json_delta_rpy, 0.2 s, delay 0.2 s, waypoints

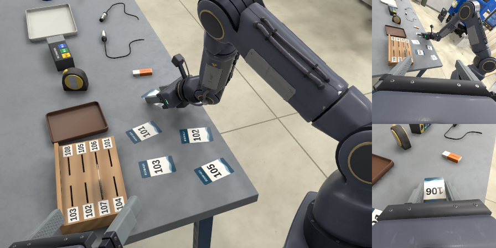R 551 -556 15, 77 -36 -52, -42 -91 0, 53. L 446 42 303, -4 -94 -33, -91 -10 41, 110. Camera 270 283 719, 16 -71 -68, -97 -23 1

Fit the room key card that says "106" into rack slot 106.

{"right": {"position": {"x": -26.6, "y": -13.3, "z": -1.0}, "rotation": {"roll": 0.0, "pitch": 0.5, "yaw": 17.2}, "grip": 0.45}, "left": {"position": {"x": 0.2, "y": -0.2, "z": 0.2}}}
